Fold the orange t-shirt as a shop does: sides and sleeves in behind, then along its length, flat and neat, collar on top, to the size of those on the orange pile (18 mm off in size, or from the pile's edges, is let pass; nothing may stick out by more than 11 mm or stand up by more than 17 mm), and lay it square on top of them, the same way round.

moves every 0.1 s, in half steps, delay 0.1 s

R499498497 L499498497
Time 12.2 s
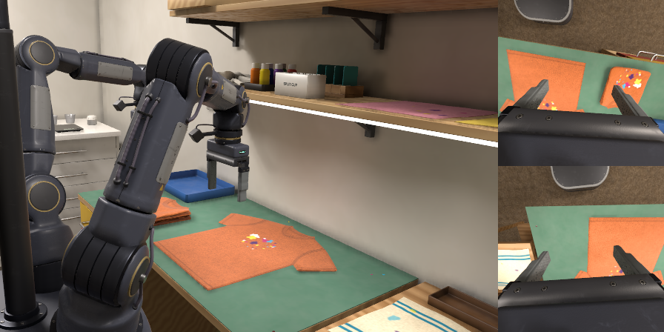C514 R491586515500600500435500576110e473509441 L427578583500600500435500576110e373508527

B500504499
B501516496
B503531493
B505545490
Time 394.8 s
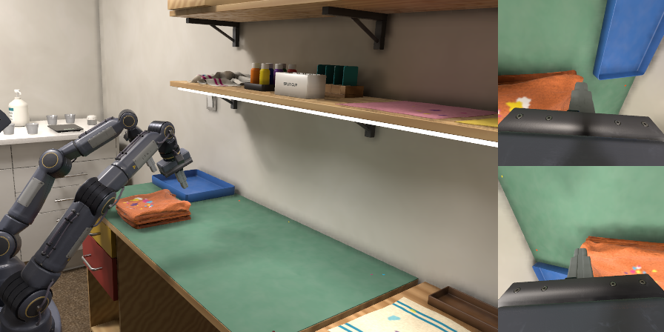C514 R450620637529591531425541449000e394606563 L412621688538591518572459557000e325607657

R510536506 L509534508
R508540507 L509538508
R506542506e516506484 L508542507
R504544505e516506484 L507544504
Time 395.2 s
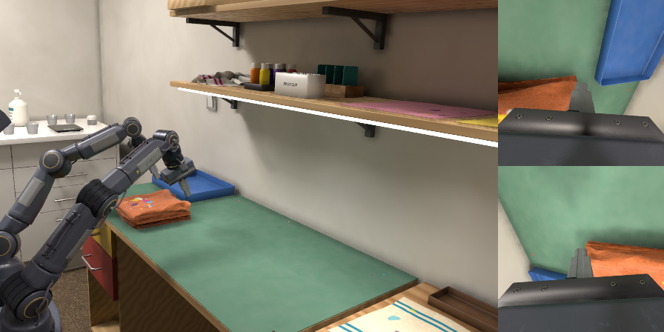C514 R452628638528591530424541449000e395606561 L414628690537591518572459557000e324607659

R505544503e511502485 L507544504
R503542502 L505542503
R502536501 L503536504
R503532499 L501530503e494506515
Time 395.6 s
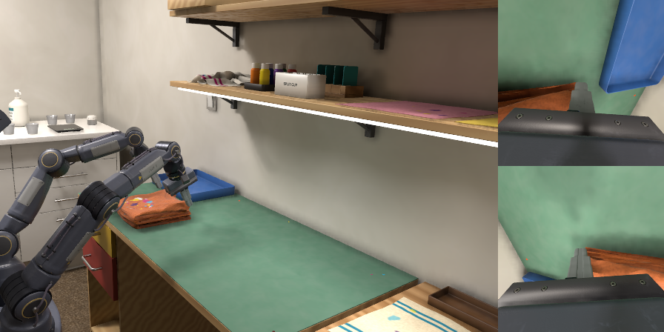C514 R453638639529591531424541449000e398607556 L416638691538591518572459557000e321607661

R500522500 L499520502
R498512499 L501512498
R498504499 L499504497
hold
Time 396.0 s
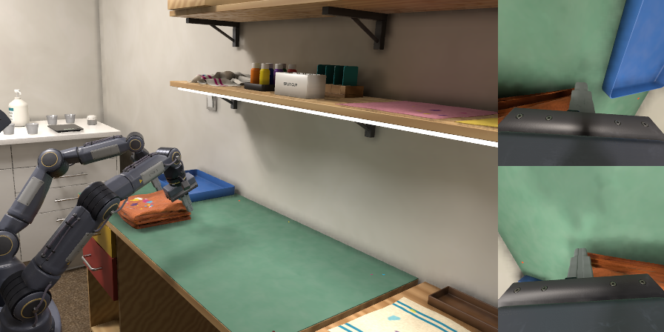C514 R453642639529591531424541449000e398607555 L416642691538591518572459557000e320608663

hold
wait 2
R497500501 L500498496
R495500504 L501498494
R493498505 L505500491
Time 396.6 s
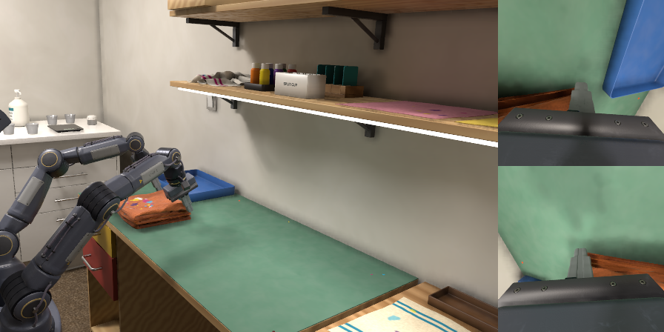C514 R453642640528591531424541449000e398607555 L416642690538591518572459557000e320608663

R492498507 L505500491
R492498507 L506498490
R491498509 L505498491
R491498509 L504498489
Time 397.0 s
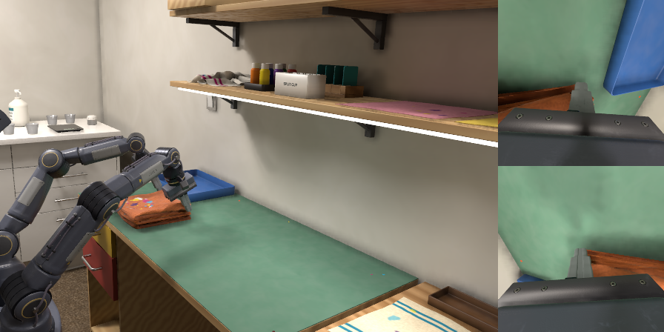C514 R451642642528591531424541449000e398607557 L418642689538591518572459557000e321608662

R491498509 L504498489
R492498507499500502500 L504498489
R492500507 L503498490
R493500505 L503500490
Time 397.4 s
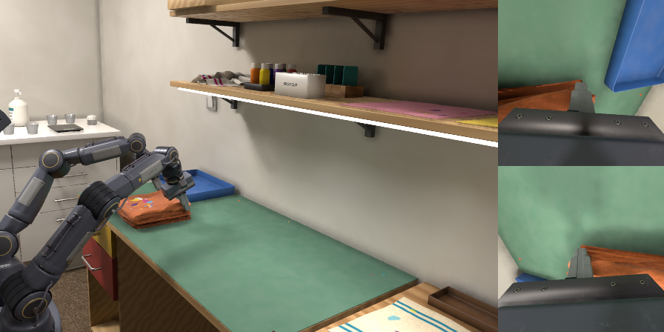C514 R450642643528591530424540449000e398607558 L419642687538591518572459557000e322608661

R494498503 L502500492
R493496501
R492498498 L496498495
R491498495 L492498493
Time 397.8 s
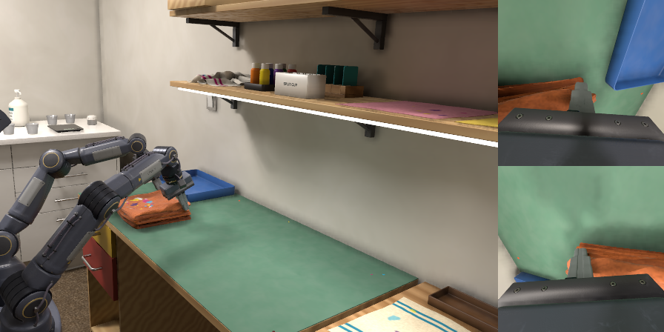C514 R449642644528591530424540449000e397607559 L419642686537591518572459557000e323608661

R492498493 L489498491
R492498493 L489498491
R490500494 L489498491
R490498494 L491498492
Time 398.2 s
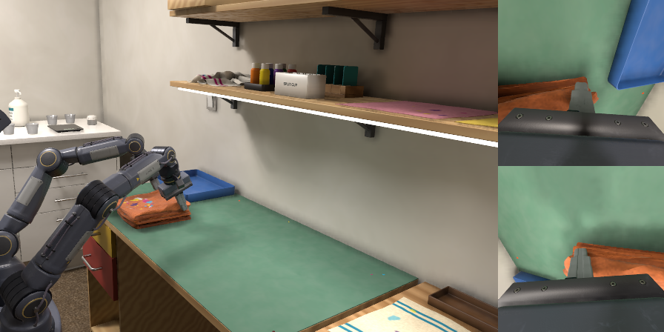C514 R447642643528591530424540449000e397606557 L417642684538591518572459557000e320606661

R492498493 L491498492
R492498493 L489498491
R492498493 L489498491
R491498492 L489498491
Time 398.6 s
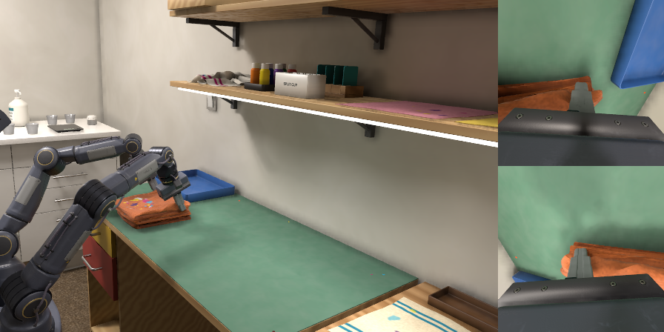C514 R445642642528591530424540449000e396605555 L415642682538591518572459557000e317605660

R492500493 L489500491
R492498493 L488498493
R492498493 L490498494
R492498493 L491498492
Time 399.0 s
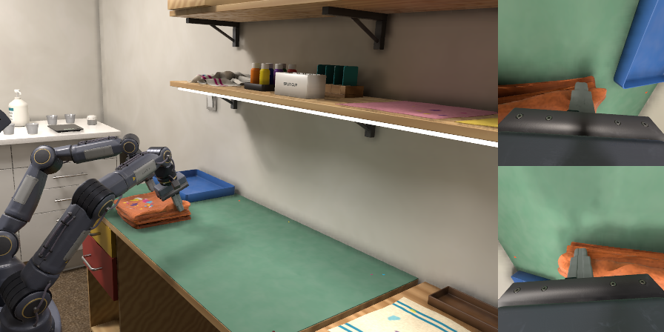C514 R444642641528591530424540449000e395604554 L413642681538591518572459557000e315604660

L492498493
R495498497 L493498496
hold
hold
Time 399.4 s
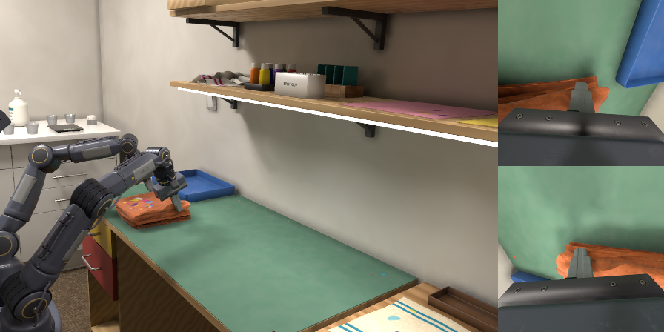C514 R443642640528591530424540449000e394604552 L412642680538591518572459557000e314603660

hold
R502500497
R503500495 L496498503
R505498491 L493498505
R505496487 L491496509
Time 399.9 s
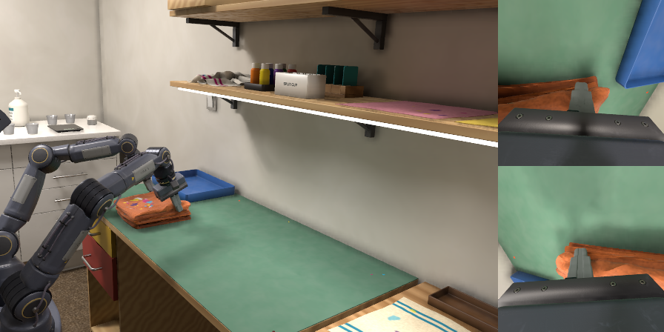C514 R444642640528591530424540449000e394604552 L412642681538591518572459557000e313603660

R506494485 L490496510
R509494484 L489494512
R508492486501500498500 L488492509
R506490490501500498510 L489490508500498500510
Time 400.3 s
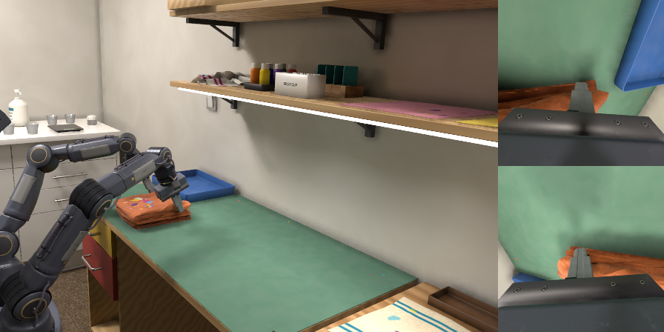C514 R445641637528591530424540449000e394603550 L410641683538591518572459557000e312603661

R499486493500500500509 L494484503500498500509
R497480494500500500514 L496480500500500500514
R494472494 L495474497
R492466493500500500516 L493468496500500500510
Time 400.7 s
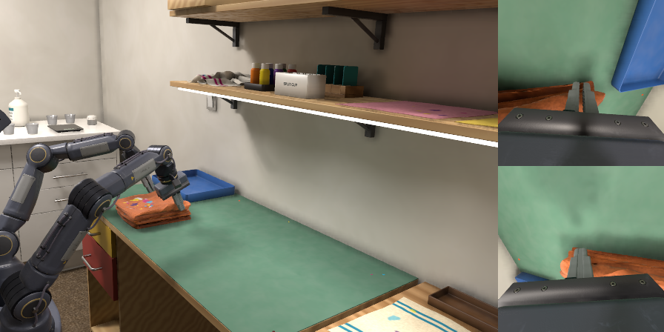C514 R446639635528591531424541449004e394603549 L409638684537591518571460557010e311603660

R492462493 L491462495
R491460492500500500519 L492460493500500500507
R489460491 L492460493
R487460490500500500509 L492462493500500500509
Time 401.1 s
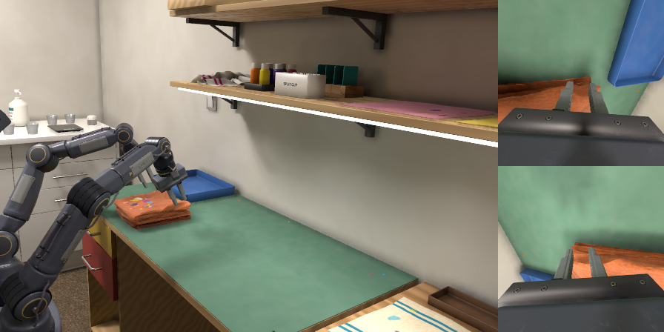C514 R444630634528591531424540449027e392602550 L407630683537591518571460557027e313602659

R487462490501500498500 L491464492
R487464490502500497511 L489464491501500498511
R484466491502500497500 L490464490504500497500
R483466493502500497512 L489466487505500496511
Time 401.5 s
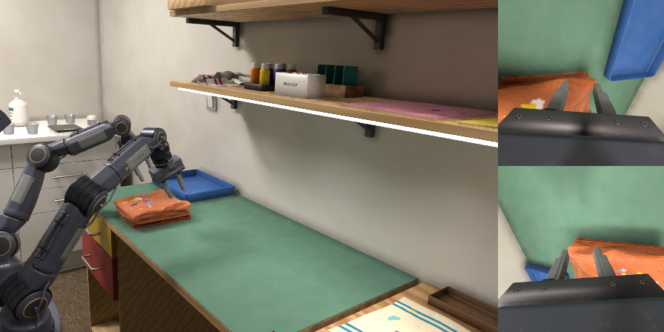C514 R442623632529590531425542449047e391601550 L406623682538591518571459557047e313602657

R480466491503500495500 L488466484503500495500
R477466492503500495511 L485466482503500495512
R473464492503500495500 L485466478505500496500
R472466493503500495511 L484466475504498497511
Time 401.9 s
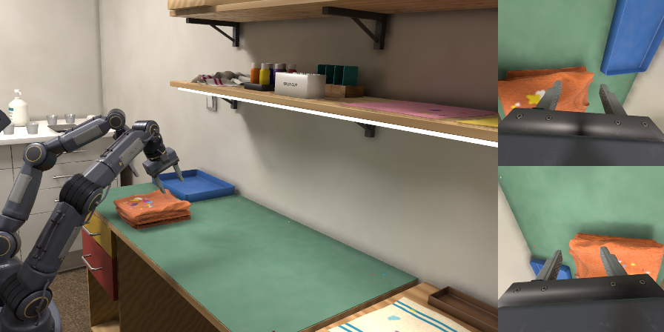C514 R438616630532589533426545450071e388599549 L403616679541589520570455556071e311600655

R470466492503500495500 L483464472504498497500
R469466494502502497511 L483466472505500496511
R467466493502502497500 L483466470505500496500
R465468492503500495509 L483468470502500497509
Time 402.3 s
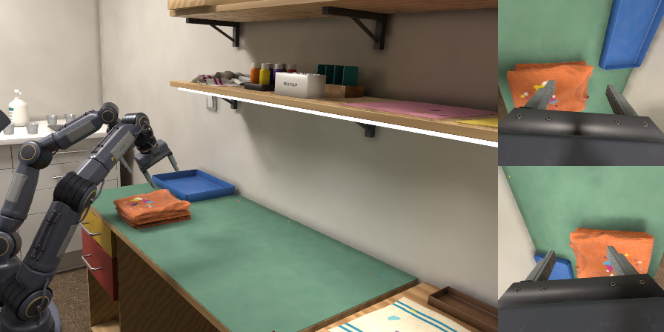C514 R431608629535587534427549451093e384597547 L400608673543587524568451555093e307597651

R465470492 L483468470502500497500
R467472493502500497506 L483470472504500497506
R471474495502500497500 L485476473504500497500
R475480495502500497500 L488480477502500497500
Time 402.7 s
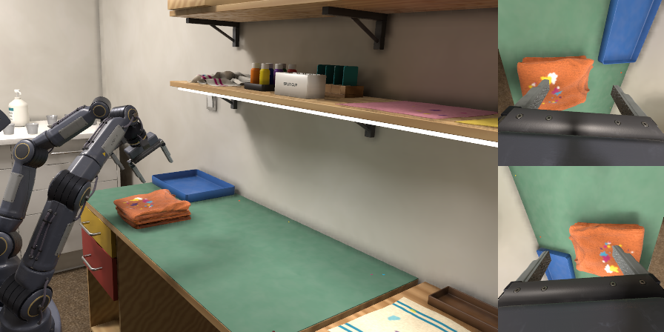C514 R424602628538585536429552452108e381595545 L396602667545586526567449554108e305596649

R483486497 L490486485
R490492497 L493492492
hold
L499498497
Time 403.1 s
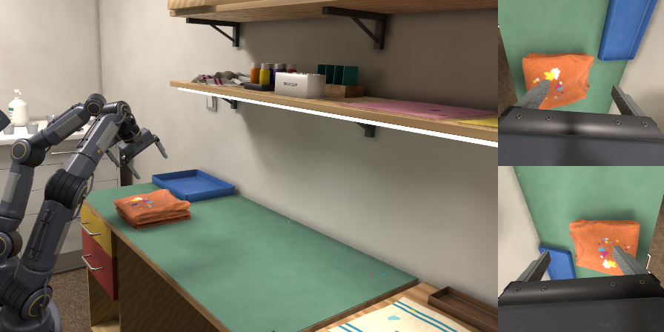C514 R422599627539585536430553452108e380595545 L395599664546585526566448554108e304595648

R498498499
hold
L498498499
hold
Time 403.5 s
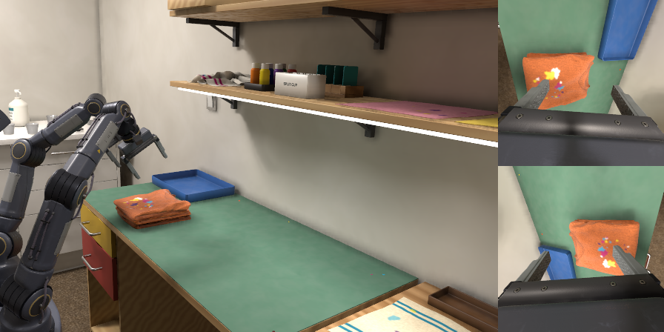C514 R422599627539585536430553452108e380595545 L395599664546585526566448554108e304595648

hold
hold
hold
hold
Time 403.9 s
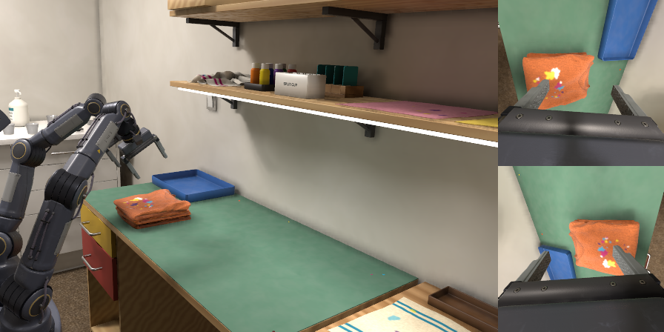C514 R422599627539585536430553452108e380595545 L395599664546585526566448554108e305595648

hold
hold
hold
hold
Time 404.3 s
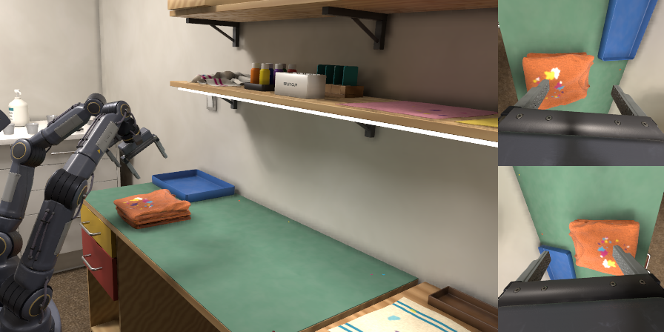C514 R422599627539585536430553452108e380595545 L395599664546585526566448554108e305595648

done
